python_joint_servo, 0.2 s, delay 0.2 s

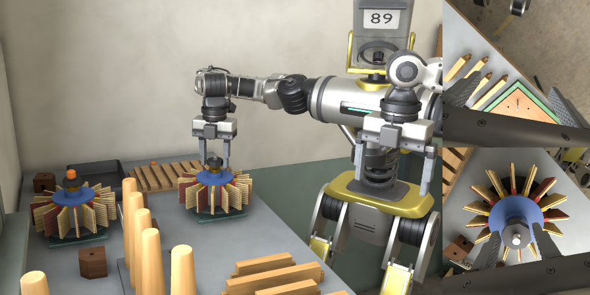R joints 53 89 -41 135 -82 99 -154, 283 -328 144, 0 0 -100, -35 94 0, 52. L joints 119 46 -94 113 -65 98 -112, 369 164 247, 0 0 -100, 0 100 0, 110. Torso joints 370. Base. Camera 1191 407 585, -74 -58 -32, -62 79 0
right.servo_j([0.932, 1.555, -0.719, 2.358, -1.426, 1.732, -2.693])
right.gripper.move(0.052)
left.servo_j([2.070, 0.795, -1.638, 1.965, -1.136, 1.702, -1.952])
left.gripper.move(0.110)
torso.move(0.370)
base.move(0.000, 0.000, 0.000)

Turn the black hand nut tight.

right.servo_j([0.931, 1.556, -0.719, 2.357, -1.426, 1.731, -2.689])
right.gripper.move(0.003)
